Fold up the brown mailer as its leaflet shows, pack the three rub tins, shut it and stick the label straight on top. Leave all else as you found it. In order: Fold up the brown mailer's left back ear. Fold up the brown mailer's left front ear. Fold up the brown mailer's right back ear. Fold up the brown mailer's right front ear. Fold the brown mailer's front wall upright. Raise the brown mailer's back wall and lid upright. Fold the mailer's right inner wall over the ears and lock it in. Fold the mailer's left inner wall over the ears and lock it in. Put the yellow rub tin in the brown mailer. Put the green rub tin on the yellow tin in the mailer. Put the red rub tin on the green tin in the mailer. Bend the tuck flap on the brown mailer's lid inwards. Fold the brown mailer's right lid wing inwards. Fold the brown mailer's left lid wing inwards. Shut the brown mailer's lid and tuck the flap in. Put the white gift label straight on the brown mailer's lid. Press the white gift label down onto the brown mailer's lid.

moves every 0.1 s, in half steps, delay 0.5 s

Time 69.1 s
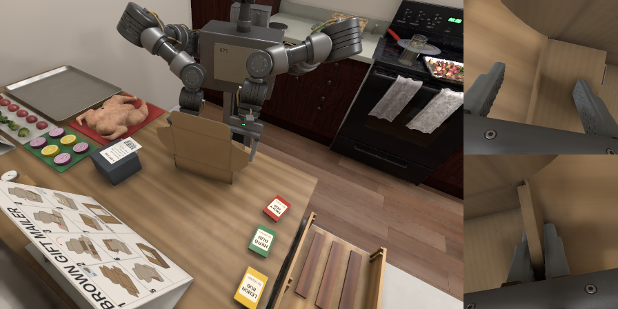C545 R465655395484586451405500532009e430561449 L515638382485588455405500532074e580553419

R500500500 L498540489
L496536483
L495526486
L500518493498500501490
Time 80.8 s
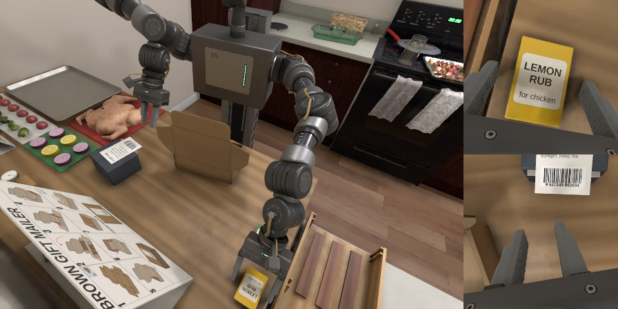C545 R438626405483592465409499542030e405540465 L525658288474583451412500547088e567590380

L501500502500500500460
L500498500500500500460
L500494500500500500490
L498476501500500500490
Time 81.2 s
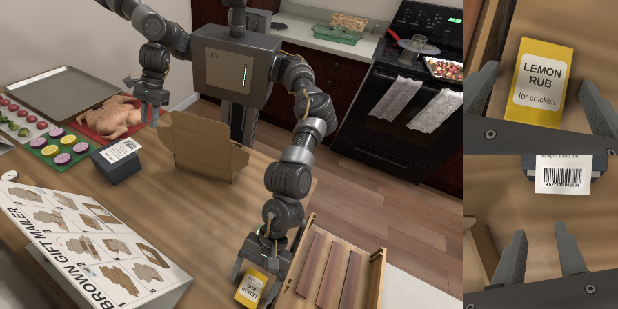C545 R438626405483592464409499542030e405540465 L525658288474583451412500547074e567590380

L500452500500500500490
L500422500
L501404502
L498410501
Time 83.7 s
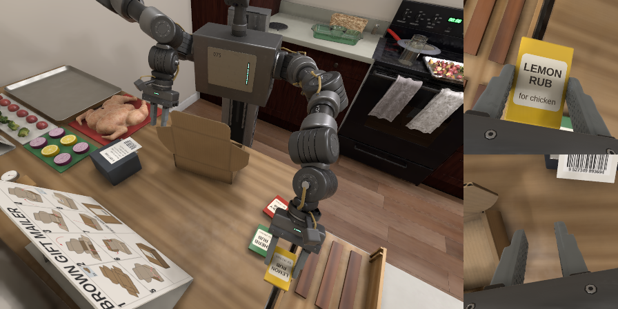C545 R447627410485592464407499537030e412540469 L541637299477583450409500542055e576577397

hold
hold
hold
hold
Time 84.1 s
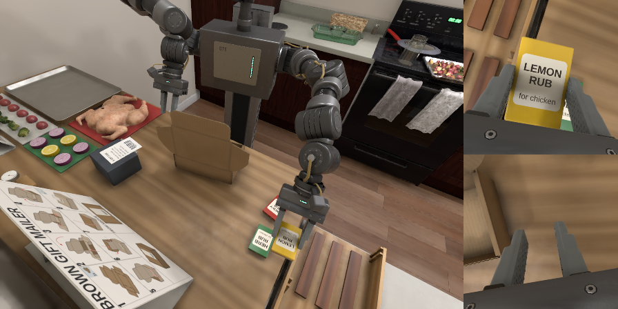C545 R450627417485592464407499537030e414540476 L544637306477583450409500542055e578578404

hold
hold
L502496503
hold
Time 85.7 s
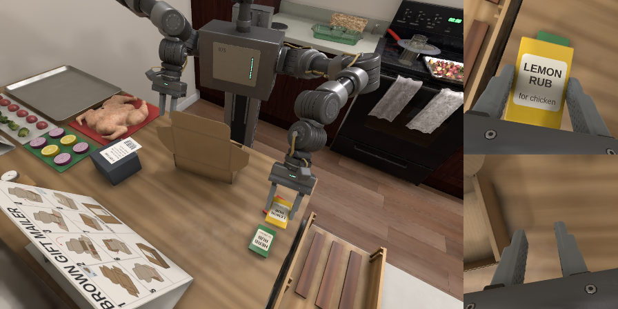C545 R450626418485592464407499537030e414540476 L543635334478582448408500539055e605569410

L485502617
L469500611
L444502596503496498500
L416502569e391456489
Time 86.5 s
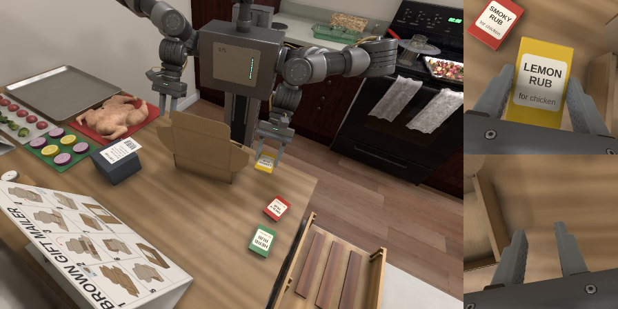C545 R451626418485592464407499537030e414540476 L536635379479582447407500536055e608559416

L388500523500498500500
L388506523500498500500
L409524519
L447558512e431534498
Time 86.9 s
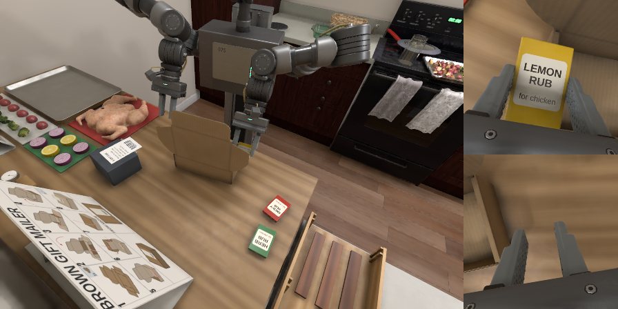C545 R450626418485592464407499537030e414540476 L514636387481583447406500534055e581553414

L482580502
L502582499
L503566501
L501548502
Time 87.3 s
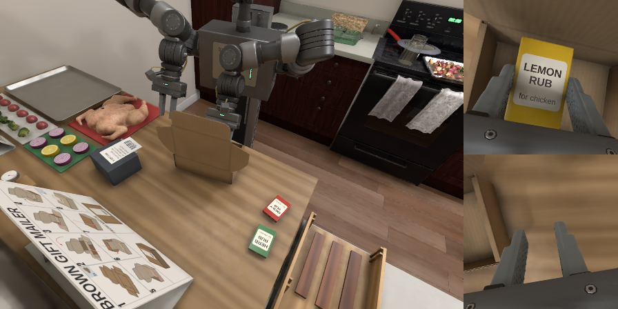C545 R450626418485592463407499537030e414540476 L493638391483583447405501532055e558554416

L501530502
L500512500
L501510497498498501517
hold
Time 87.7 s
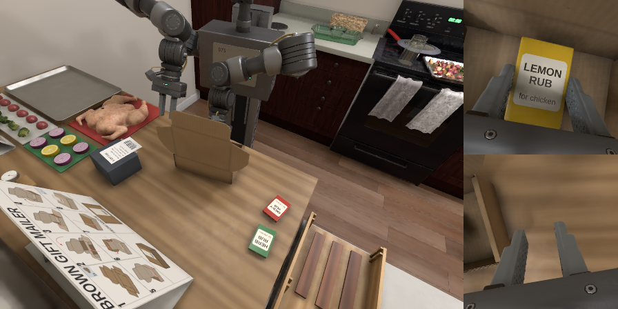C545 R451626418485592464407499537030e414540476 L491653391482583447405500532055e552564413

hold
hold
hold
hold
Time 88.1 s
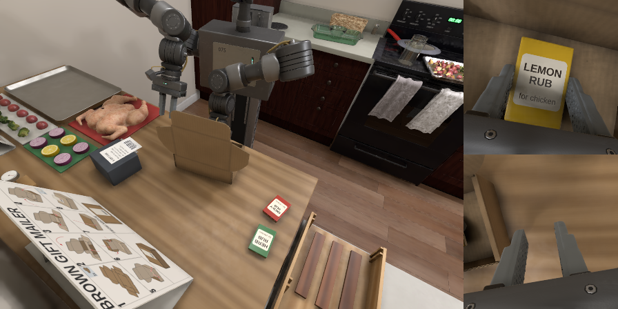C545 R450626418485592463407499537030e414540476 L491656392483584448405500532055e552566412

L499482496
L499454496
L501416497
L508396497497500499516e529428529
L536414485500502500500
L571448466502502499500
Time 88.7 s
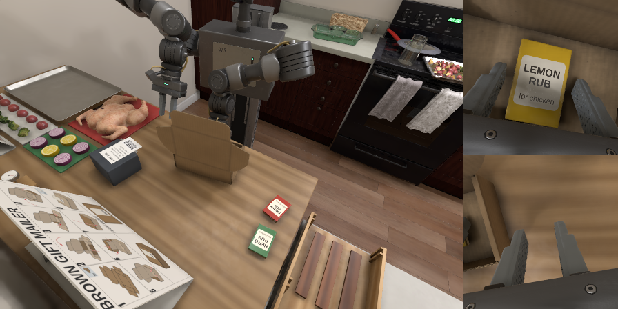C545 R450626418485592463407499537030e414540476 L491656392483584449405500532072e552566412

L597482451504504499500
L605496445504504499500
L608502448503504498500e620514488
L606500450503504498500e617514498
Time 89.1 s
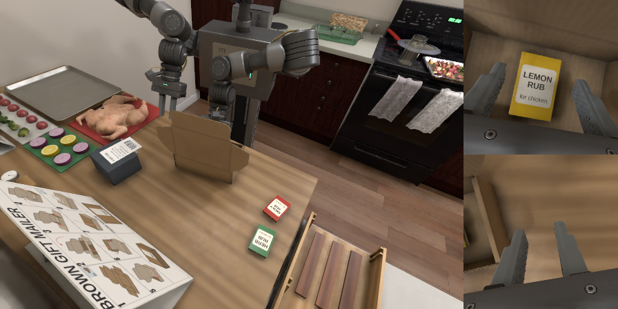C545 R450626418485592463407499537030e414540476 L492640391483583447405500532072e559554416

L606498450503504498500e619518504
L608500448503504498500e615524509
L608500448504504499500e607526514
L607500447504504499500e600526519
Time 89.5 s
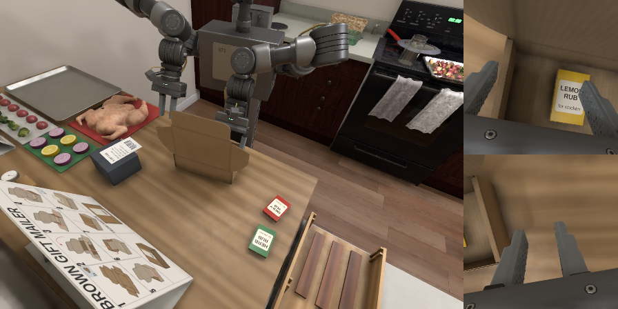C545 R451626418485592464407499536030e414540476 L510636382482584450406500534088e582556413

L599500442503504498500
L583500436503504498500
L537504419505504497500
L490508400503504498500
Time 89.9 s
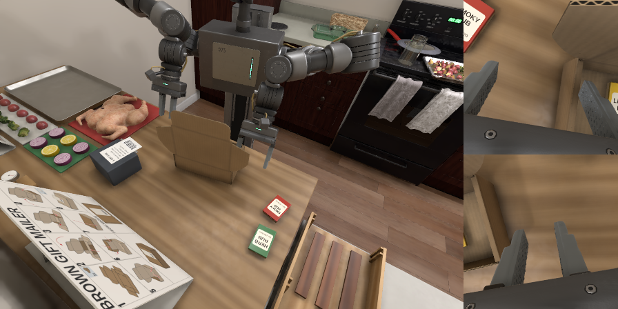C545 R450626418485592463407499537030e414540476 L532636372481586452407500537088e605560415

L457512391503504498500
L452512390503504498500e399512462
L452512390503504498500
L455510395502504499500
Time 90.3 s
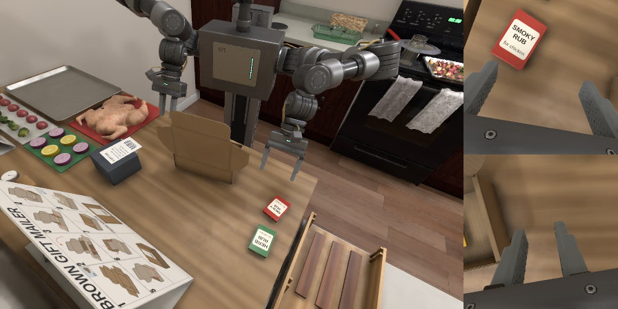C545 R451626418485592463407499536030e414540476 L550636360481587455408500540088e616565417

L462510412
L469508434500502500500
L481504465
hold
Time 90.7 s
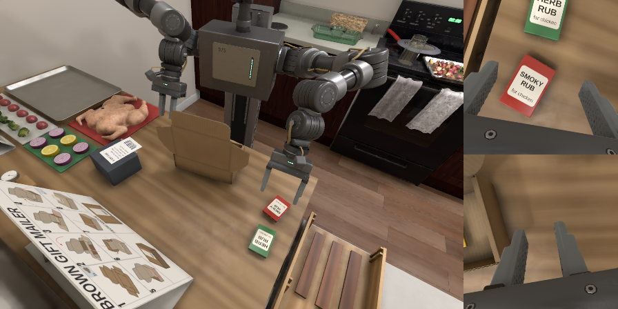C545 R450626418485592464407499537030e414540476 L544638339481589459409500543088e598568409

hold
L498498501
hold
hold
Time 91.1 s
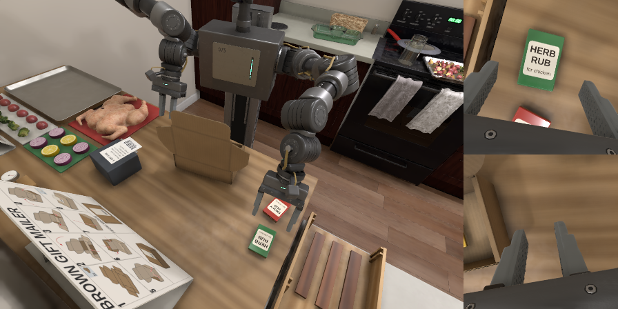C545 R450626418485592464407499537030e414540476 L537640323480590461410499544088e580573405

L498518497
L495536493
L495554489
L494558487499500498500
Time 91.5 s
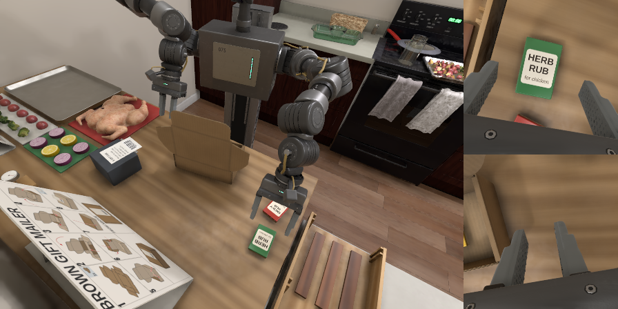C545 R450626418485592463407499537030e414540476 L537640322480590461410500544088e579573405

L496556491
L495546493
L497538495500500500500
L497532495
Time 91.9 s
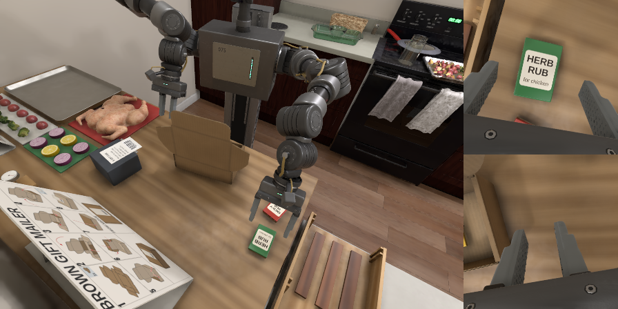C545 R450626418485592463407499537030e414540476 L536644321480590461410500544088e578577404

L498520497
hold
hold
L501498502500500500460
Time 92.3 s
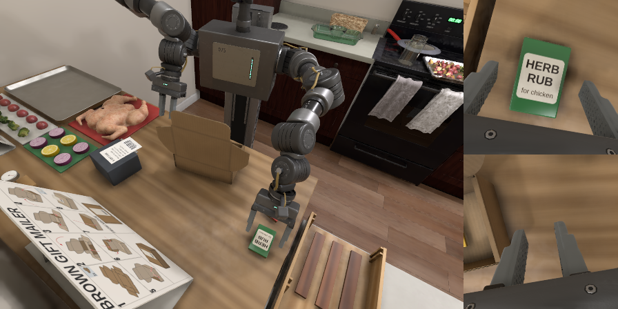C545 R450626418485592464407499537030e414540476 L535655319481590460410500544088e576584403

L500500500500500500460
L500500500500500500460
L500500500500500500460
L500498500500500500460
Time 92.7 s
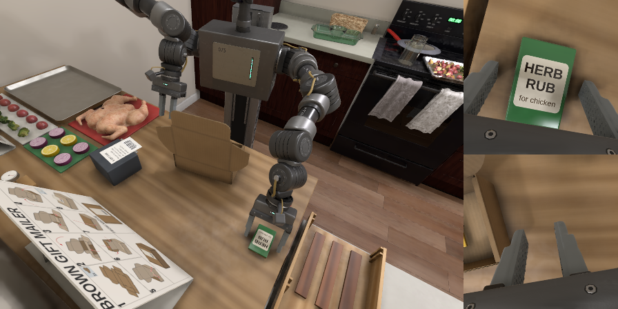C545 R450626418485592464407499537030e414540476 L535658319481590461410500544088e575585402

L500498500500500500490
L500496500500500500490
L500478500500500500490
L500456500
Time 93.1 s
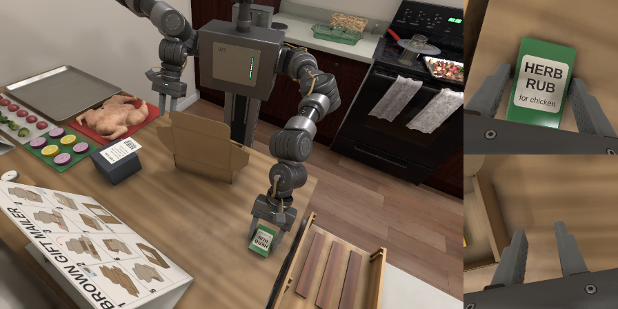C545 R450626418485592464407499537030e414540476 L535658319481590461410500544055e575585402

L499442503
L499444503
L498464501
hold
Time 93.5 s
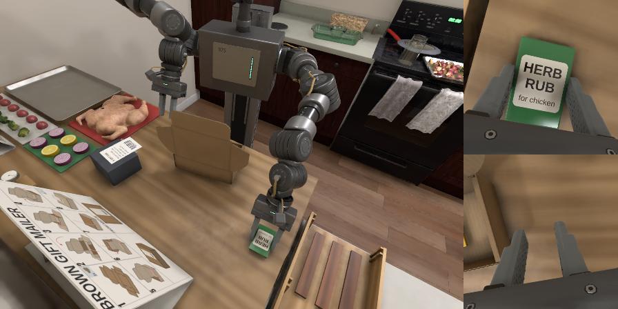C545 R450626418485592464407499537030e414540476 L535657319481590461410500544055e575585402

L500500500
hold
hold
hold
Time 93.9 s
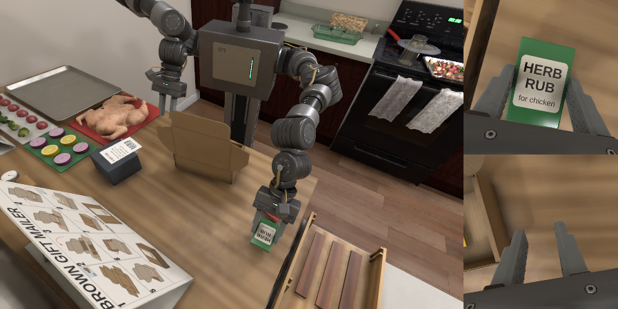C545 R450626418485592463407499537030e414540476 L535647319481590461410500544055e574579404

hold
hold
R500498500
hold
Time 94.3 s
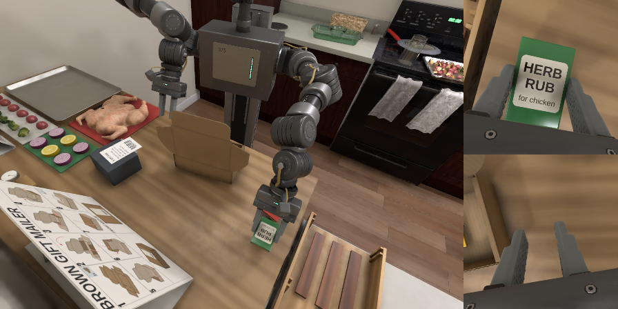C545 R450626418485592463407499537030e414540476 L535647319481590461410500544055e574579404

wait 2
L501496523
L504490548500498500500
L509480581
R502498503 L511478601501496502500e594456521
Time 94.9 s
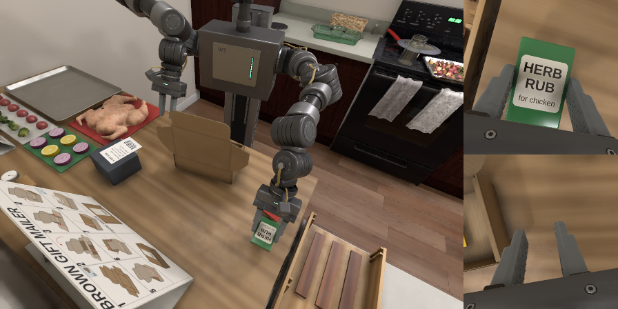C545 R450626418485592464407499537030e414540476 L535647319481590461410500544055e574579404

L510476614
L509478617502496499500
L508478615502496499500
L510478614
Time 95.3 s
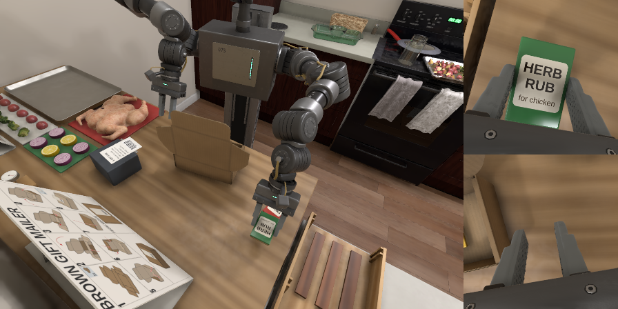C545 R450626418485592464407499537030e414540476 L535646327481590460410501543055e584575405

L510478614503496501500
L511478616503496501500e534466525
L506484615502494499500
L495488610
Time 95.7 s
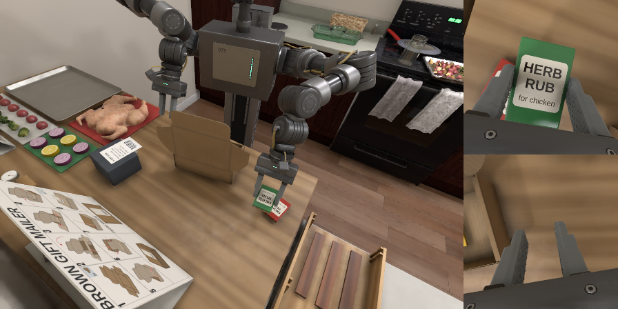C545 R450626418485592464407499537030e414540476 L537641349482590459409501541055e600567410

L457494583502496499500
L417498549502496499500
L389502529503494501500e381478485
L382502525e373478492
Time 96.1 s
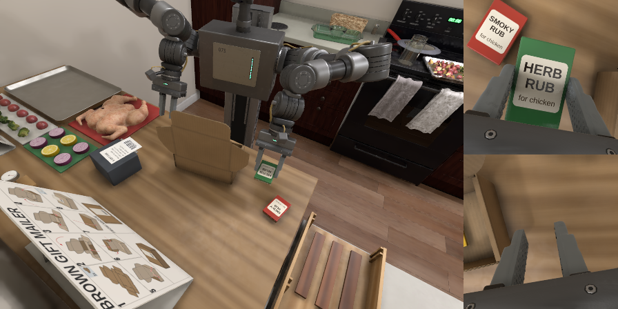C545 R451626418485592464407499537030e414540476 L539637375483589458408500538055e608561415

L383500524500496500500
L386500524500496500500
L388500523500496500500e379486517
L394504522500496500500e384482528
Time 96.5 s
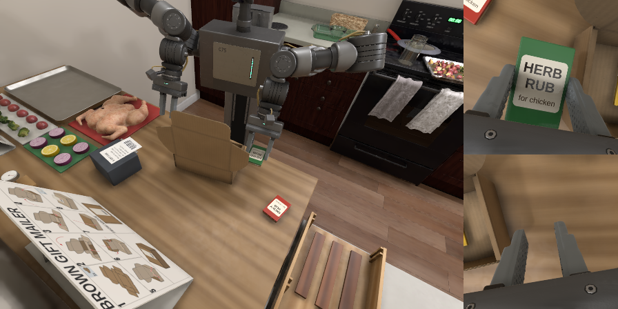C545 R451626418485592464407499537030e414540476 L526636384485590459407500536055e594557413

L416528516e406500518
L447554512
L477570506
L494566499
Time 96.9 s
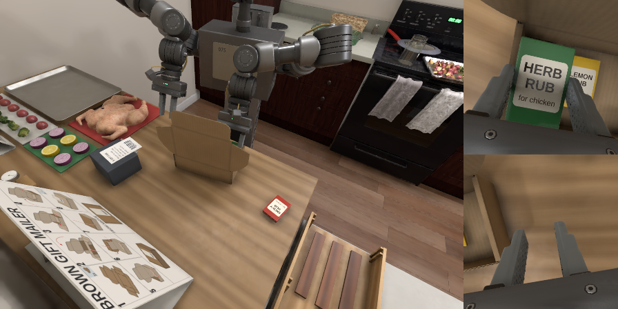C545 R451626418485592464407499537030e414540476 L503636388486590459406500533055e570554414

L502550499
L501534502
L499516503
L500504500500500500517
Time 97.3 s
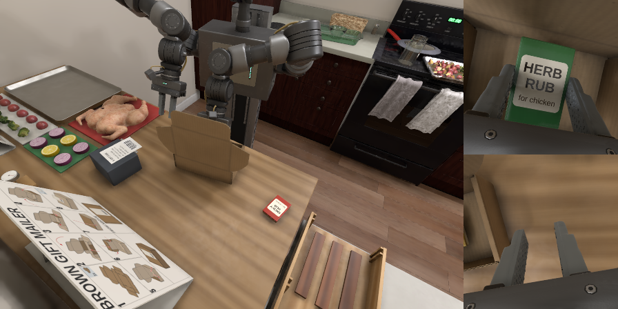C545 R450626418485592463407499537030e414540476 L490645391487590459405501532055e555557415

R500500500
hold
L501500502
hold
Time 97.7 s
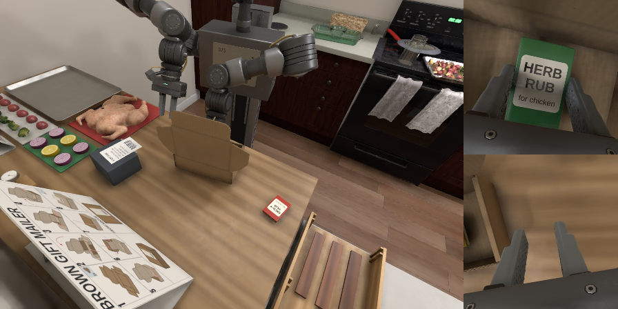C545 R450626418485592463407499537030e414540476 L490653391486590459405500532055e553563413

hold
hold
hold
L500476500
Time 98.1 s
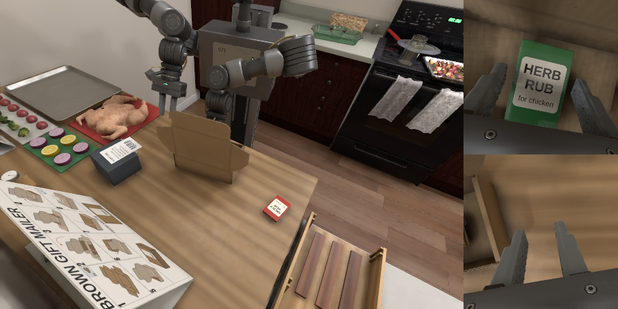C545 R450626418485592463407499537030e414540476 L491653391486590459405500532072e554563413

L500450500500500500516
L506420498
L521412498500502500500e537442523
L554436490500508500500e572456509
L587470482500512500500e605478494
L608496477500514500500e622500484
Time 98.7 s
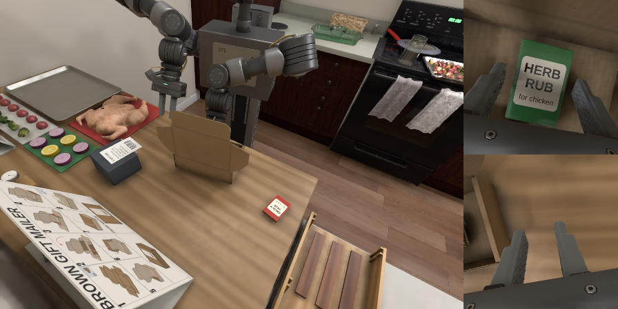C545 R450626418485592464407499537030e414540476 L491649391486590459405500532074e555560414

L612500477500516500500e629506490
L611500478500516500500e630512496
L610500481500516500500e632516505
L609500479500516500500e632522512
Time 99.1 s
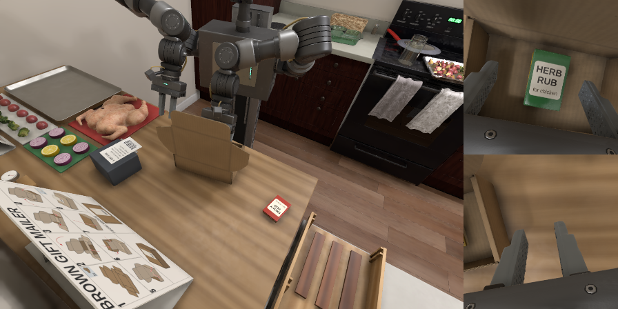C545 R450626418485592463407499537030e414540476 L500636389485590459407501536088e567552416

L607500476500516500500e624526519
L591502455502516499500
L573504433502516499500
L553510411500516500500
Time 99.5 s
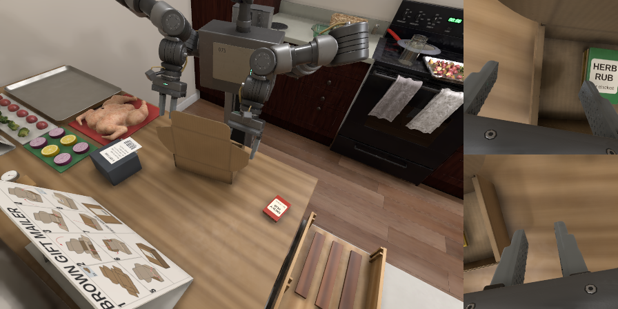C545 R450626418485592463407499536030e414540476 L522636385480590461411500546088e593554415

L541514400500516500500
L534514394500514500500
L532514398499514498500e491520487
L527510416497512499500e488512489
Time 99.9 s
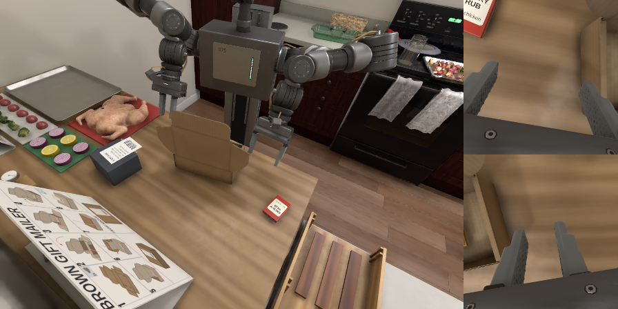C545 R451626418485592463407499536030e414540476 L540636377476590464417500556088e614560418

L519506439497510499500
L509502467
hold
hold
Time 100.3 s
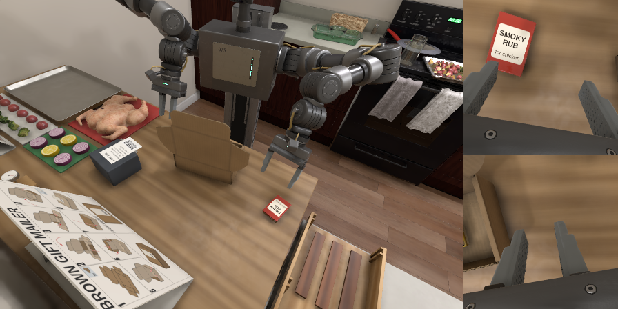C545 R450626418485592463407499537030e414540476 L549640354472590467424500565088e616566416

hold
hold
L499518498
L498536497
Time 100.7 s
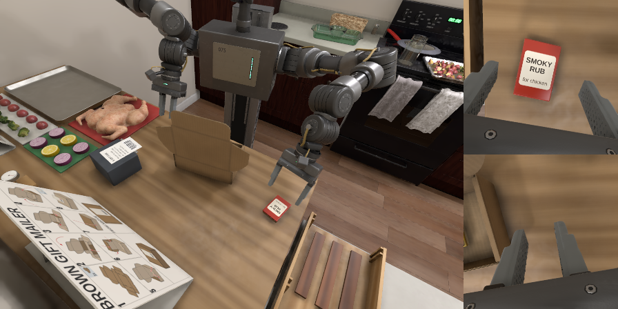C545 R450626418485592463407499537030e414540476 L551640348471590468426500567088e614568415

L497552495
L495556493
L494554495
L494544495
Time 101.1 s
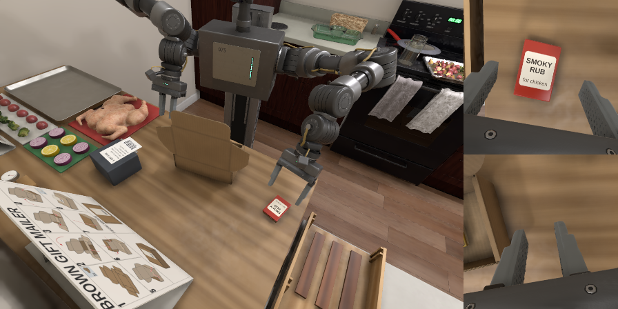C545 R450626418485592463407499537030e414540476 L551641348471590467426501567088e614568414

L495536496
L495532496
L498520497
hold
